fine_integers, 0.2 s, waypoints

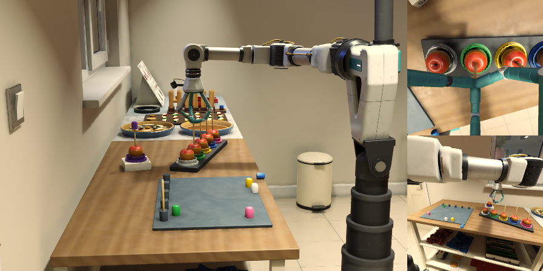R 543 -496 938, 1 0 -100, -77 -64 -1, 0, tips 0 -5 166, 5 3 165, -5 3 166. Base. Camera 571 1597 1379, -3 -98 -22, -100 3 -1
54304,-49609,93782,-28433,13265,-89,0,0,-516,16636,493,265,16531,-516,319,16599,0,0,0

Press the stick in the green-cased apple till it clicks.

54198,-49726,92139,-28474,13275,14,0,0,-130,16483,-123,-40,16499,76,13,16462,-9,7,1
